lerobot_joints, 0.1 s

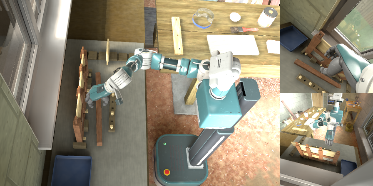R joints 82 19 -54 91 49 -100 49, 615 10 307, 1 2 -100, 99 11 1, 44, tips 15 17 124, 21 77 125, 4 76 125, -13 77 122, -27 79 109. Torso joints 679. Base. Camera 559 686 1615, -10 -49 -86, -99 3 10
{"j1.pos": 82.2, "j2.pos": 18.5, "j3.pos": -53.7, "j4.pos": 90.8, "j5.pos": 49.1, "j6.pos": -100.4, "j7.pos": 48.6, "grip.pos": 46, "thumb_x.pos": 15.0, "thumb_y.pos": 17.2, "thumb_z.pos": 124.2, "index_x.pos": 21.0, "index_y.pos": 76.6, "index_z.pos": 125.4, "middle_x.pos": 4.2, "middle_y.pos": 76.3, "middle_z.pos": 125.5, "ring_x.pos": -12.7, "ring_y.pos": 77.3, "ring_z.pos": 121.9, "little_x.pos": -27.4, "little_y.pos": 79.0, "little_z.pos": 109.4, "t1.pos": 679.2, "forward.pos": 0.0, "left.pos": 0.0, "turn_left.pos": 0.0}

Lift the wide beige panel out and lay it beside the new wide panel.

{"j1.pos": 86.5, "j2.pos": 12.9, "j3.pos": -54.4, "j4.pos": 74.9, "j5.pos": 48.6, "j6.pos": -95.8, "j7.pos": 40.9, "grip.pos": 46, "thumb_x.pos": 14.6, "thumb_y.pos": 17.0, "thumb_z.pos": 124.3, "index_x.pos": 21.0, "index_y.pos": 76.7, "index_z.pos": 125.3, "middle_x.pos": 4.1, "middle_y.pos": 76.2, "middle_z.pos": 125.5, "ring_x.pos": -12.7, "ring_y.pos": 77.1, "ring_z.pos": 121.8, "little_x.pos": -27.5, "little_y.pos": 78.8, "little_z.pos": 109.4, "t1.pos": 679.0, "forward.pos": -0.1, "left.pos": 0.0, "turn_left.pos": 0.0}
